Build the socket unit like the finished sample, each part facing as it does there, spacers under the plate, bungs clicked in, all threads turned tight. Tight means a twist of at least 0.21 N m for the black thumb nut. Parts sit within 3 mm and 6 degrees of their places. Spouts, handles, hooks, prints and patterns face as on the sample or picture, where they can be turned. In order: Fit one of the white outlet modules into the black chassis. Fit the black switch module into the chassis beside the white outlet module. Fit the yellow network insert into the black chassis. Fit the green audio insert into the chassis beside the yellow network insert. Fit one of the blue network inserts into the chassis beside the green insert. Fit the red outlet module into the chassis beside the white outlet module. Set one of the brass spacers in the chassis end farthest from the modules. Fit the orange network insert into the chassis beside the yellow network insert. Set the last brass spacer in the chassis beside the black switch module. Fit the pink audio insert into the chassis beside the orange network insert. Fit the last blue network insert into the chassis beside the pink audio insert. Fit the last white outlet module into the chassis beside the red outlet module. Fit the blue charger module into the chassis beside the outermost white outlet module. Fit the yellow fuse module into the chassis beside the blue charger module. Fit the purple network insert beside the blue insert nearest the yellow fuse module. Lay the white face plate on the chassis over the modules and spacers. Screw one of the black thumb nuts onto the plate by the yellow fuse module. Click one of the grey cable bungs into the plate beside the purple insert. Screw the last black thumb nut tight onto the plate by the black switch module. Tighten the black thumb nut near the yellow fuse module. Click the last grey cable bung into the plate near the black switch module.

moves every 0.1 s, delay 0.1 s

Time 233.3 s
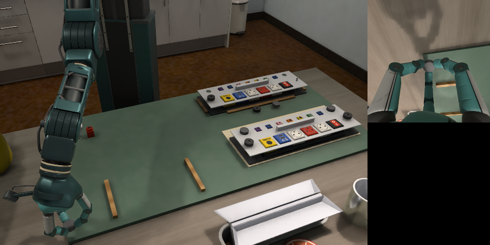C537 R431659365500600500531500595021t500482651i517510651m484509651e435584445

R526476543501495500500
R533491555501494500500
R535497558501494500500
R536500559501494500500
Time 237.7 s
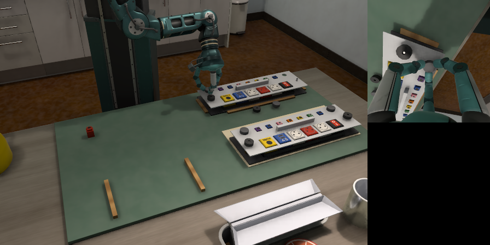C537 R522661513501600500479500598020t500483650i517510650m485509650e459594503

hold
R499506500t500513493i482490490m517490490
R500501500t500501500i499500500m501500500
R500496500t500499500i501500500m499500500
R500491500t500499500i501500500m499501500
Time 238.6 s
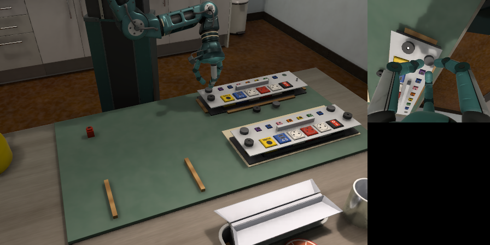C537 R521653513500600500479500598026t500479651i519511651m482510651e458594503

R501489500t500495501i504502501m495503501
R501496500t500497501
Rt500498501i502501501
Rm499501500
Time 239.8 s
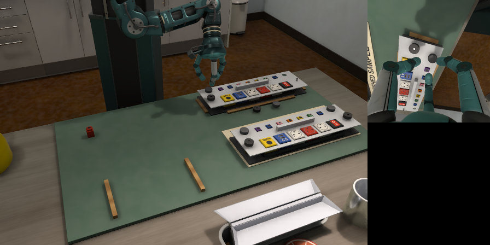C537 R522649509500600500490500599040t500472652i524514653m476514652e458594506

B475501435
R500500500 B473502428
R500500500500501500500 B471502422
B469502418
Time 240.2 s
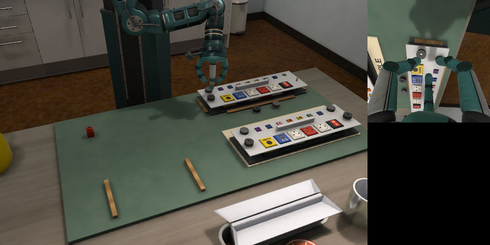C537 R523649503500600500509500600040t500472652i524514653m476514652e459594512

B468503417
B468503413
B468503413
B467503415
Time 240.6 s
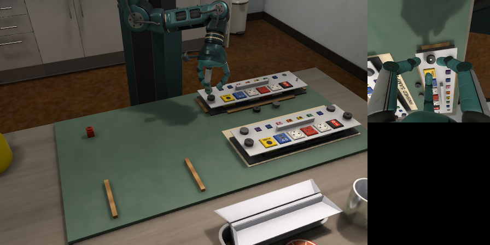C537 R521649495500600500534499594040t500472652i524514653m476514652e461594519

B468503417
B469503419
B471502423
B473502429
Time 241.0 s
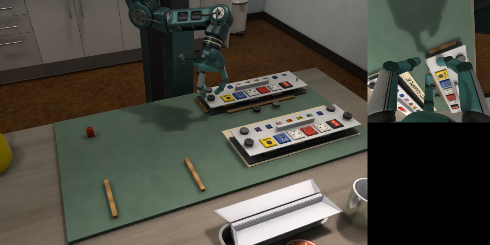C537 R518649488500600500555499584040t500472652i524514653m476514652e466594525

B475502434
B477502440
B480501448
B483501457
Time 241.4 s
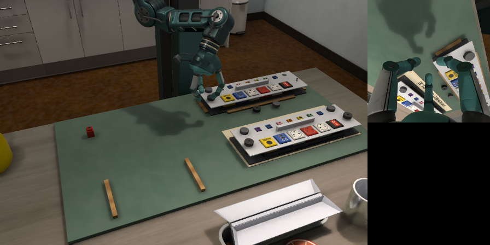C537 R515649483500600500569499572040t500472652i524514653m476514652e470594530

B487501465
B490501473
R500500500 B495501484
R500500500500499500500 B497501494
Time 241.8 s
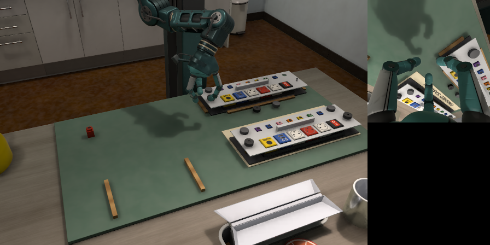C537 R513649481500600500576500565040t500472652i524514653m476514652e473594532

B493501506
B481500519
R501500501 B468500536
R505500502 B456499551
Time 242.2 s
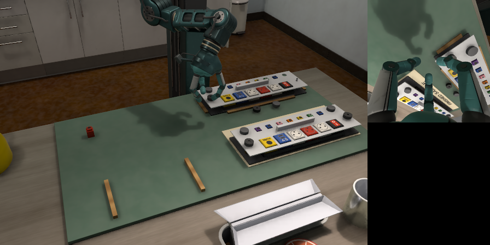C537 R518649483501600501574499568040t500472652i524514653m476514652e477594533

B446497562
B439496571
B434495576
B432495577
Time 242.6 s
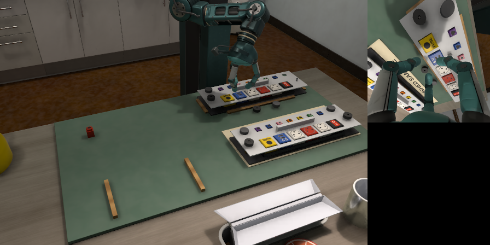C537 R551649502500600501561499579040t500472652i524514653m476514652e499594543

B431495576
B435495571
R500500501 B441496565
B449496556
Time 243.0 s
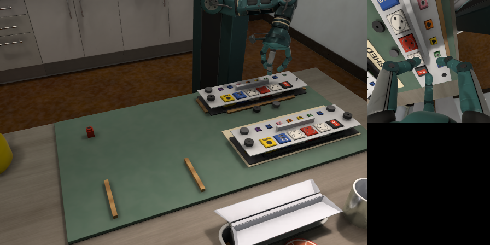C537 R585649531500600500544500590040t500472652i524514653m476514652e526594560

B460497543
B472498530
B485498513
R497500497
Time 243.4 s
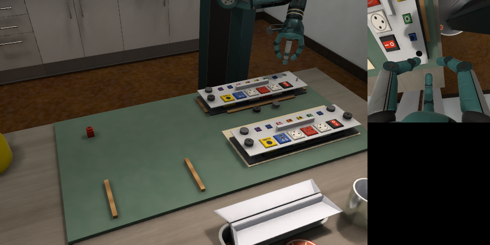C537 R601649551500600500533500594040t500472652i524514653m476514652e541594574

hold
hold
hold
hold
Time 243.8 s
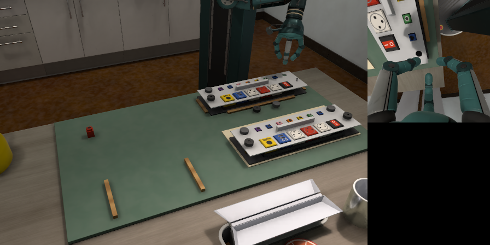C537 R600649550500600501533499594040t500472652i524514653m476514652e541594575

R500500500 B500500500
R497497495500499500500
R492495488500497500500
R484495474500493500500
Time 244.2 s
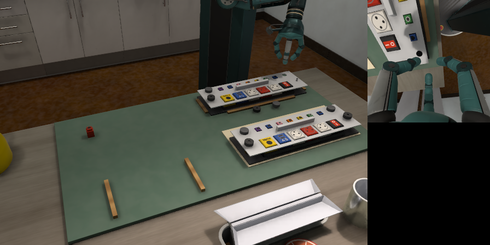C537 R600648549500600500532500595040t500472652i524514653m476514652e541594575

R475498460500489500500
R469500451500487500500
R466500447499486500500
R466500446499485500500
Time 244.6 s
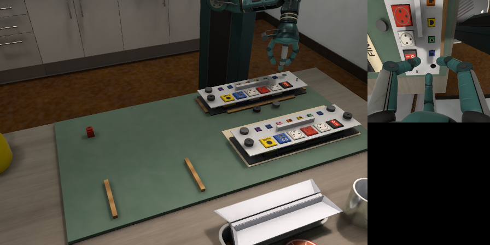C537 R590647533500600501518499598040t500472652i524514653m476514652e533596573

R466500445499485500500
R466501445499485500500
R466503446499485500500
R467511448499486500500
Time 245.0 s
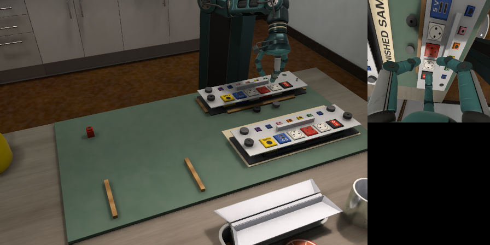C537 R575647511500600501496499600040t500472652i524514653m476514652e525597571

R471520452499487500500
R478531464499491500500
R487537478499494500500
R495533491
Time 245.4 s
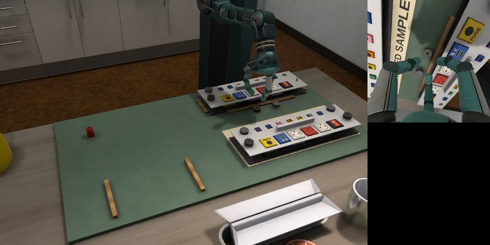C537 R565657494500600500481500598040t500472652i524514653m476514652e524597566

R499522498
R500510501
R500503501
hold
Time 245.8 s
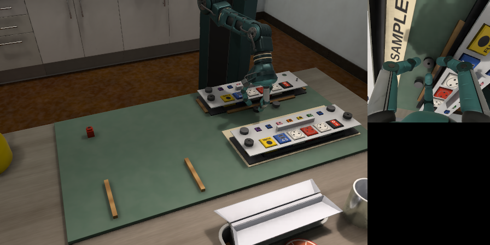C537 R564665492500600500479500598040t500472652i524514653m476514652e525597564

hold
hold
R501500497500492500500m499500500
R502501493500486499500
R501507493500489499500
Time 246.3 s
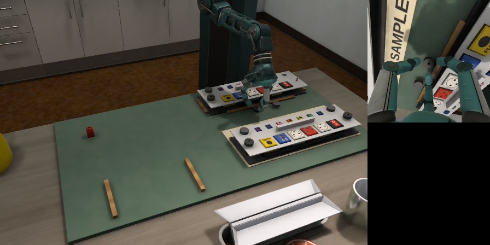C537 R564665492500600500476500597040t500472652i524514653m476514652e525597564

R500513497
R500512500
R500507500
hold
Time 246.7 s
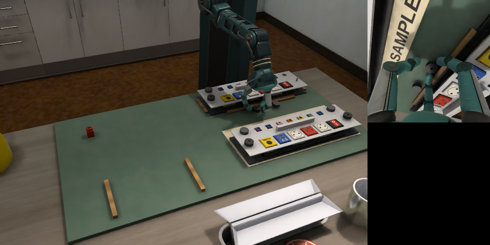C537 R564669490500600500467500594040t500472652i524514653m475514652e525596562

hold
hold
R500500501t500506500i495497500m504498500
R500500503t500510500m509495500
R499500503t500505500i495497500
